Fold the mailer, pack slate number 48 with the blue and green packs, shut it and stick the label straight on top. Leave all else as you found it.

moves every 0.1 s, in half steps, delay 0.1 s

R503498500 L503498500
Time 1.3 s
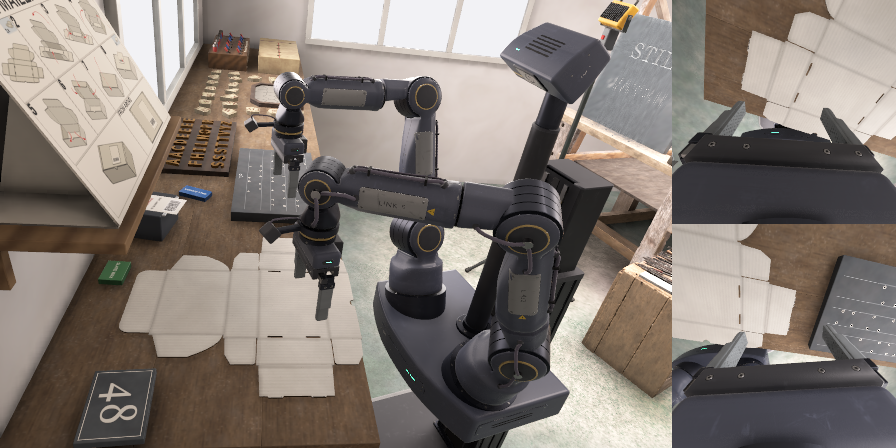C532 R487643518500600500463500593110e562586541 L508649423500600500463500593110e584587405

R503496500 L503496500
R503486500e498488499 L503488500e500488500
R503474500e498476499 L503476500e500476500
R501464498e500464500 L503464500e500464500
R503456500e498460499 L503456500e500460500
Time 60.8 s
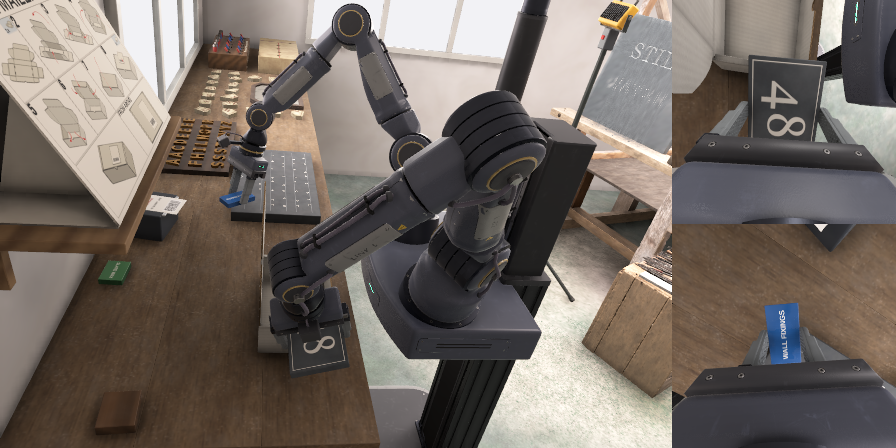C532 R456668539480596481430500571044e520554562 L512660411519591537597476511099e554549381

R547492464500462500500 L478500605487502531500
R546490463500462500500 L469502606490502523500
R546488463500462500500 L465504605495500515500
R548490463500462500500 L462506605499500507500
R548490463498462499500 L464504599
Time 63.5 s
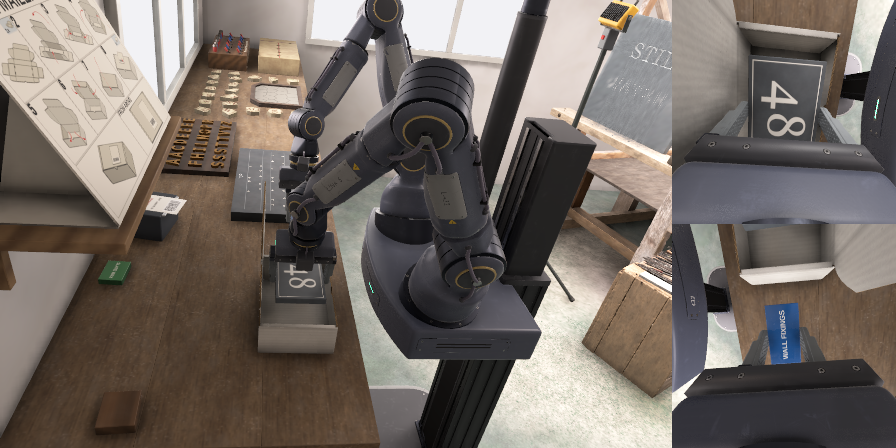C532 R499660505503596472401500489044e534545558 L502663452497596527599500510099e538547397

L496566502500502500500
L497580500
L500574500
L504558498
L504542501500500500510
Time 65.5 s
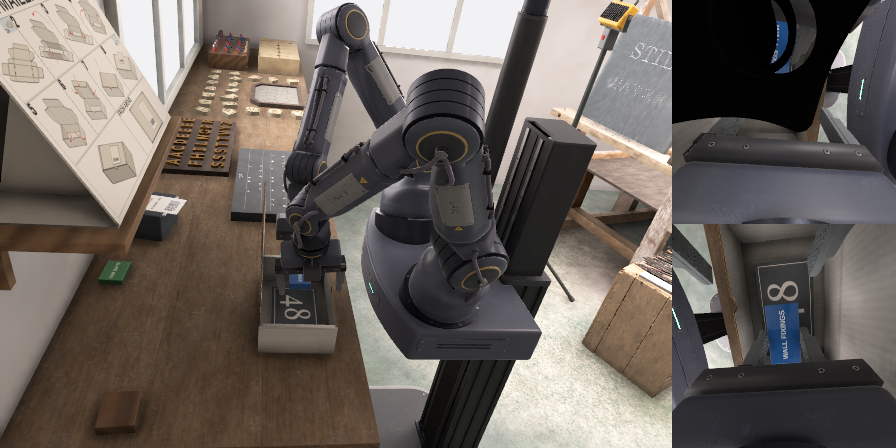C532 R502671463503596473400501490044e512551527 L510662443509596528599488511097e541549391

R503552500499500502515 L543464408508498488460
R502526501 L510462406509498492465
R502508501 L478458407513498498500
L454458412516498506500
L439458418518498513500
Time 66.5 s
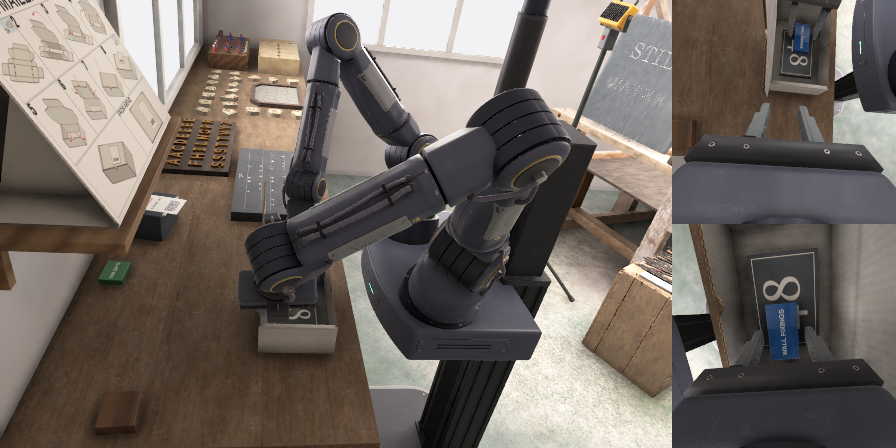C532 R502674464503596472400500491059e510553524 L490641405497581558600497509040e558550378

R503422564505512497500
R504438583510520495500
R504452596512528495537
R493468600515534498500
R477480599515534498500
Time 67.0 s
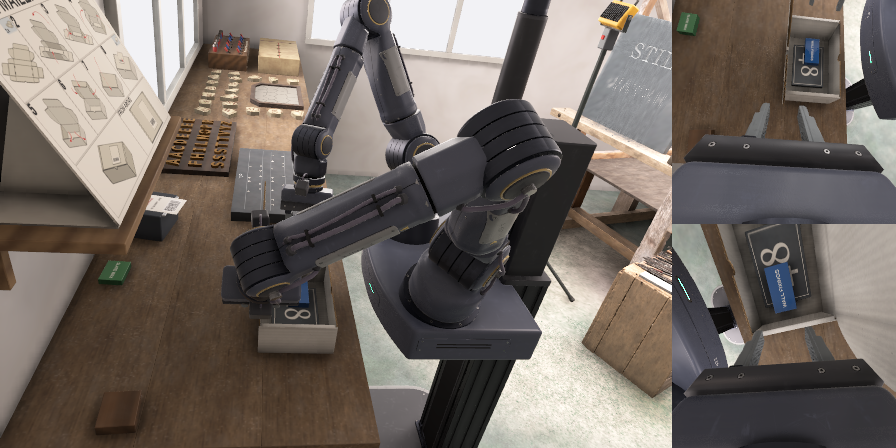C532 R502659486500598481401503511059e528543542 L487640406494580560600500509040e557551377

R454492595517534499500
R435504584516534500500
R418518570513534503500
R410526554512534508500
R402530542511534509500
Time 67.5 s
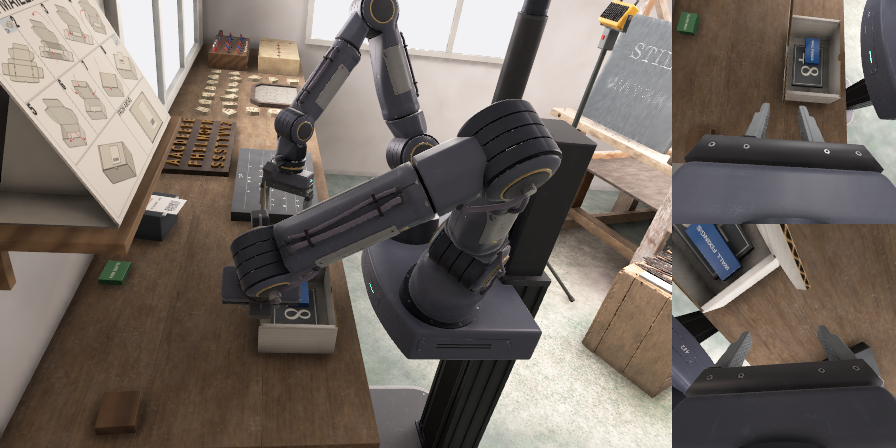C532 R487660505496600492408499539096e529543545 L487640406494580560600500510040e557551377

R398530528509534511500
R396528510505534512500
R393524492502532515500
R399520473501532517500
R401518459500532518500
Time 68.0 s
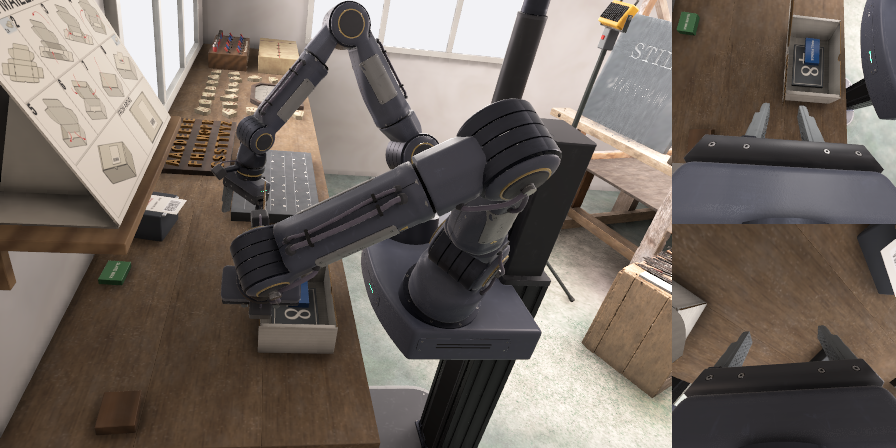C532 R457668508484599501427487567096e511552534 L487640406494580560600500510040e557551377

R407514446496532520500
R412510440491532519500
R419508438489532519500
R421508439487530521500
R422506440487530521500
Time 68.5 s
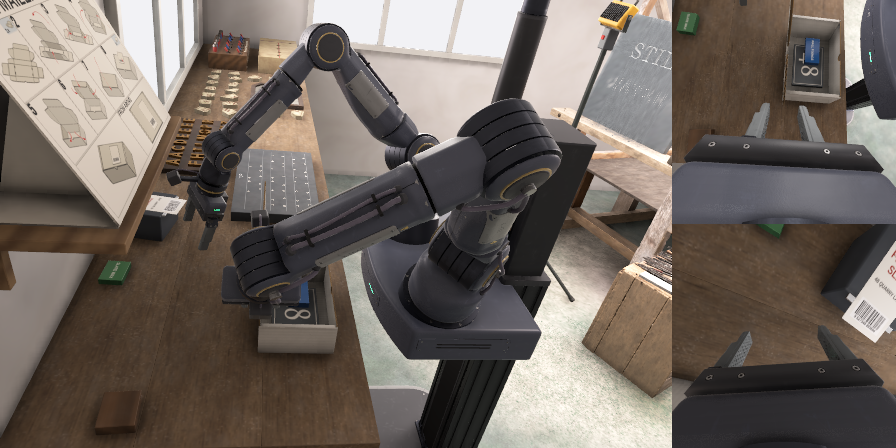C532 R435671494470595502450483585096e503559521 L487640406494580560600500510040e557551377

R426506441486528519500
R429506444483528520500
R430506447481528518500
R431506448481528518500
R433506449481526518500
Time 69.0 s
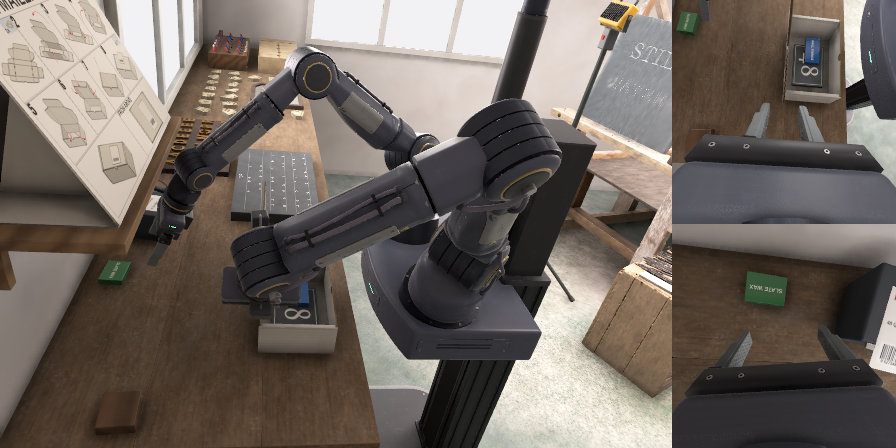C532 R415673479455589499477489597096e498570506 L487640405494580560600500510040e557551377

R439506452481524515500
R449504461485520511500
R470502479491512508500
hold
hold
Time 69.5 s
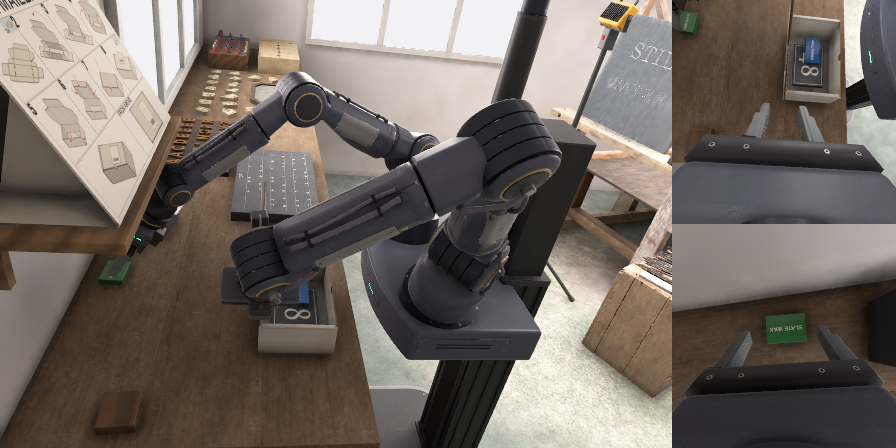C532 R402675470446584497495500600096e494581496 L487640405494580560600500510040e557551377

hold
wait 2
L502498504
R502498504
L502498504
hold
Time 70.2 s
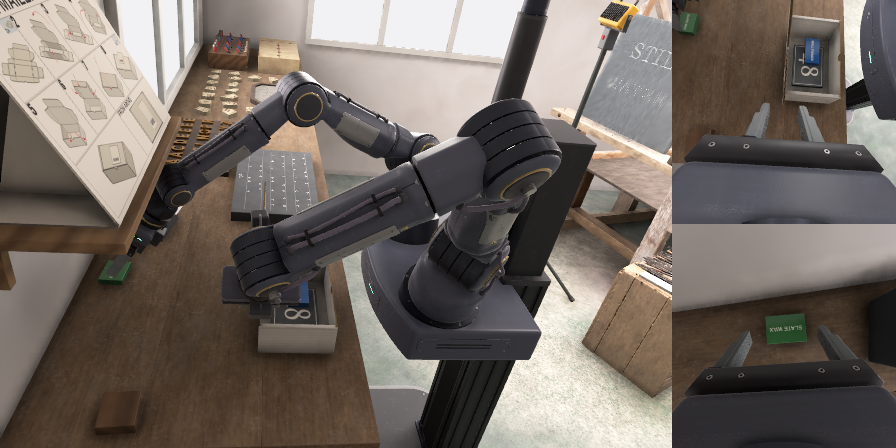C532 R402675470445584497495500600096e494581496 L487640406494580560600500510040e557551377

hold
R492524503500502500500
R480548504
R480550504500502500500
R487532502
R496514502
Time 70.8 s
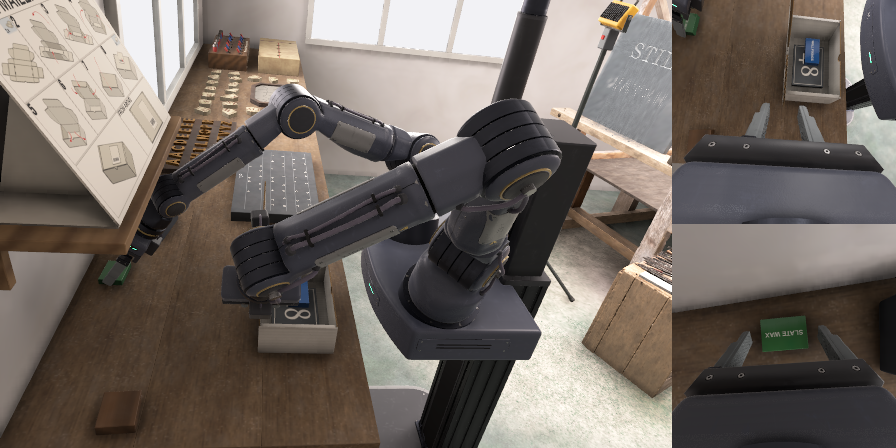C532 R399683470446584498496500600096e491590495 L487640406494580560600500510040e557551377

hold
hold
R502498501500500500471
hold
hold
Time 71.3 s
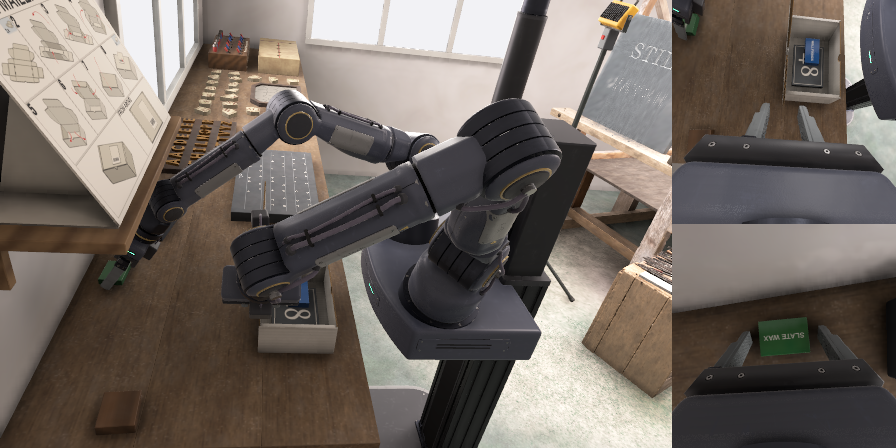C532 R398684470445584498496500600086e491591495 L487640406494580560600500510040e557551377

hold
hold
hold
R505494504
R521478513
R541460523500496497500
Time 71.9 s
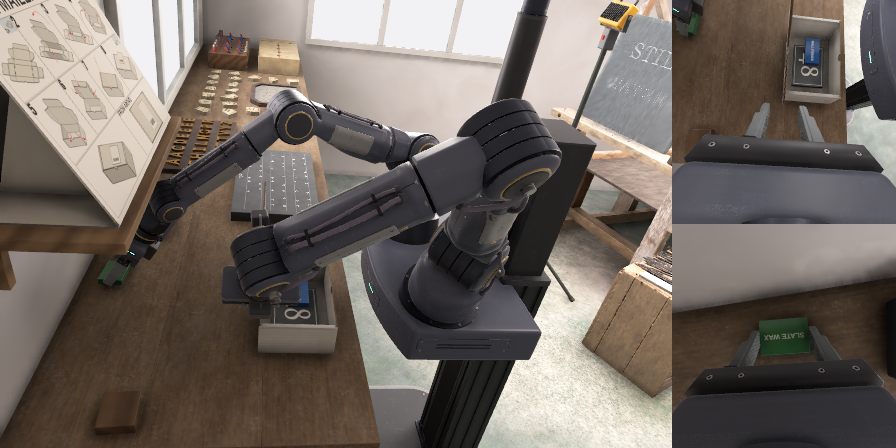C532 R399684471446584498496500600069e492588496 L487640406494580560600500509040e557551377

R559462533504486490500
R568476538507476480500
R574486543508472475500
R574490543505470476500
R580492543505468476500
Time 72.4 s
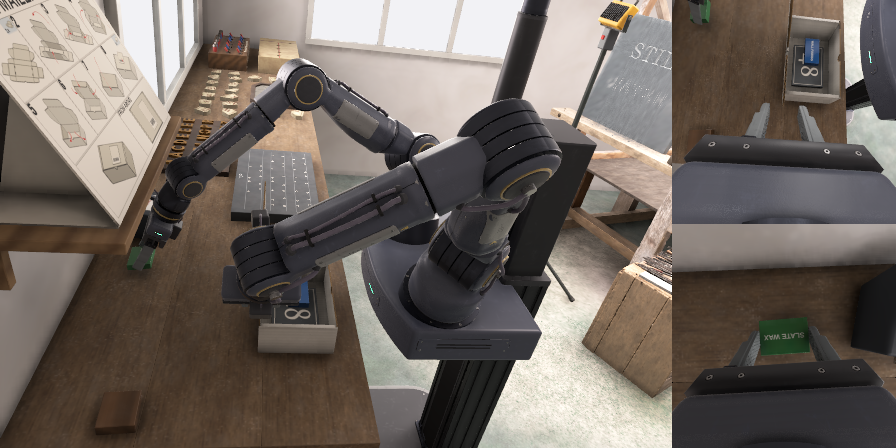C532 R415677479458591494479497598069e495572511 L487640406494580560600500509040e557551377

R580492543503468476500
R581494544501468474500
R583494548500468476500
R586494548497468479500
R591492550494466479500
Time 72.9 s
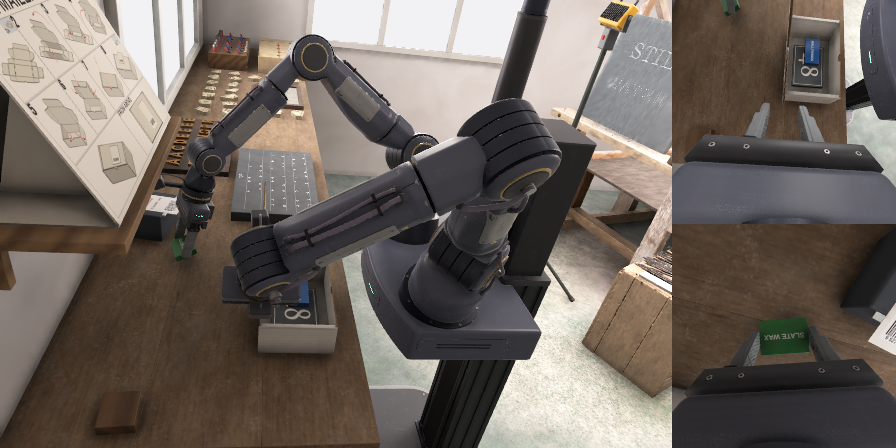C532 R436675491481597486451503587069e498565532 L487640406494580560600500509040e557551377

R597490547493466481500
R599488541490466484500
R603484531488464487500
R606480521484464491500
R605476504483464496500
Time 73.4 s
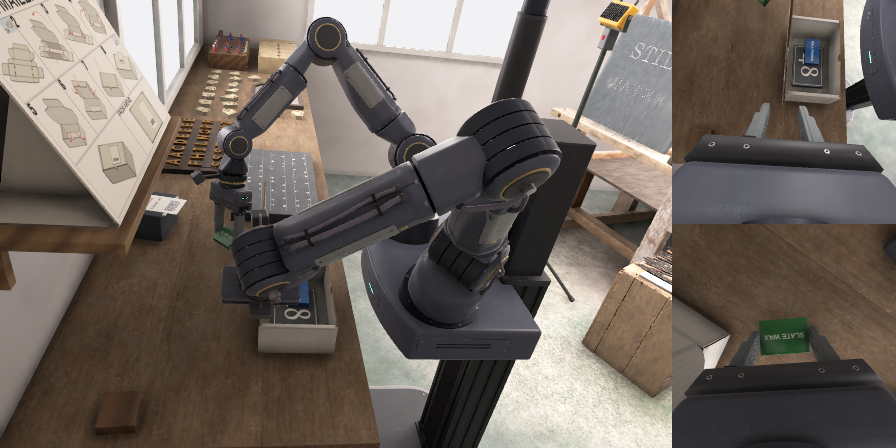C532 R459673500500597477430516569069e505561548 L487640406494580560600500509040e557551377

R606472491482464500500
R598468479483466504500
R593468469481466507500
R582470460481468510500
R579470455481468513500
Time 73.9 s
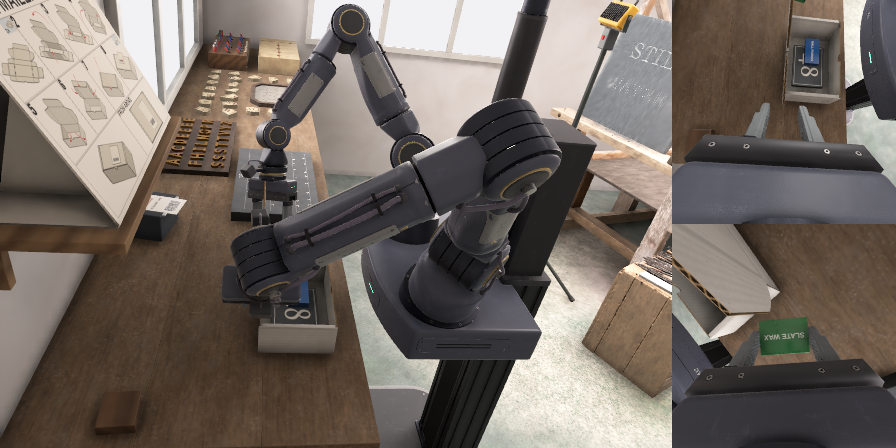C532 R485665497508592463411523540069e517555560 L487640406494580560600500509040e557551377

R568474446484468515500
R558480436484468518500
R545486427484468518500
R532490424484470518500
R520496419486472519500
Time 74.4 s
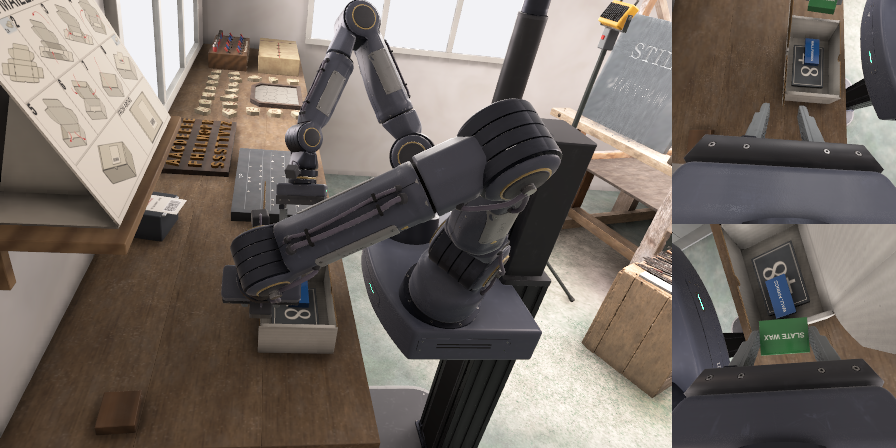C532 R502660481507587452401513509069e521553560 L487640406494580560600500509040e557551377

R508500417489474519500
R499504404494484513500
R494506394498494506500
R492506387
R493506398
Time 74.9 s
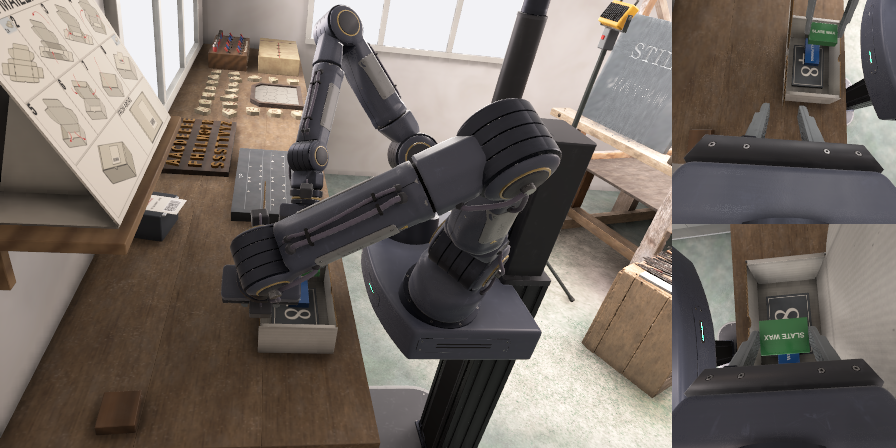C532 R503660457506584446401500490069e509555543 L487640406494580560600500510040e557551377

R496504438
R500500479
hold
hold
R500498503
